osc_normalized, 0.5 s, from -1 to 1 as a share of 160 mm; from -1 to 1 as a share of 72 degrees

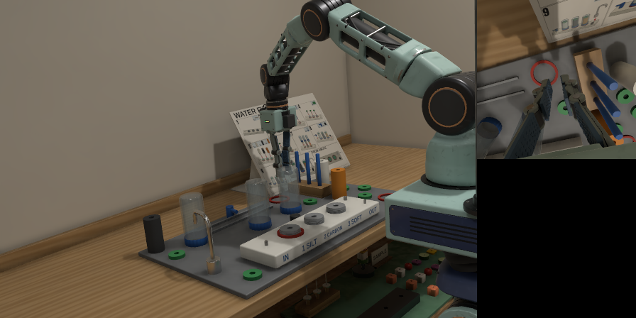R 633 -155 961, -1 0 -100, -1 -100 0, 19. Base. Camera -394 953 1353, 72 -66 -22, -69 -72 -11

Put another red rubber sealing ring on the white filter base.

[0.009, -0.005, -0.074, 0.000, 0.000, 0.000, 0.73, 0.000, 0.000, 0.000]
